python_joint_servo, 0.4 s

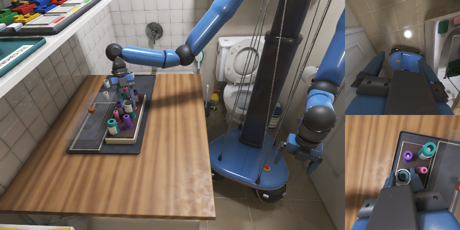R joints 47 35 73 32 -108 -84, 535 -537 129, 34 37 -87, 73 -68 0, 41. L joints -9 15 98 0 -113 9, 510 150 55, 0 0 -100, 0 -100 0, 94. Torso joints 668. Camera 1078 -10 683, -66 -37 -66, -46 89 -4
right.servo_j([0.817, 0.618, 1.273, 0.552, -1.881, -1.467])
right.gripper.move(0.041)
left.servo_j([-0.152, 0.257, 1.708, 0.000, -1.965, 0.152])
left.gripper.move(0.094)
torso.move(0.668)

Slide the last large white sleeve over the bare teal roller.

right.servo_j([0.816, 0.597, 1.179, 0.536, -1.783, -1.527])
right.gripper.move(0.056)
